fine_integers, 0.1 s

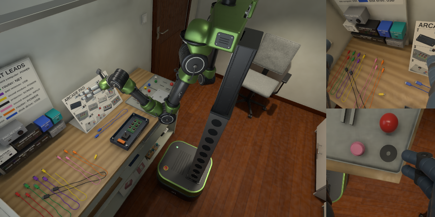R 338 -401 85, 26 -7 -96, 29 -95 15, 105, tips 0 -85 141, 12 36 146, -12 36 147. L 561 420 471, 74 45 -51, 29 -89 -36, 126, tips 0 75 146, 12 -74 147, -12 -74 147. Base. Camera -116 966 1184, 27 -64 -72, -89 -45 7
33777,-40082,8522,29712,4643,3772,10468,0,-8549,14094,1152,3611,14637,-1152,3646,14665,56099,42016,47144,-23791,-1295,-12066,12610,0,7515,14585,1151,-7381,14651,-1152,-7440,14688,0,0,0

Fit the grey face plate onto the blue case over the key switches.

33756,-40052,7885,29702,4640,3761,10516,0,-8561,14095,1152,3621,14630,-1151,3637,14672,56128,42037,46482,-23780,-1285,-12070,12610,0,7511,14588,1152,-7448,14723,-1151,-7348,14725,0,-4,-2
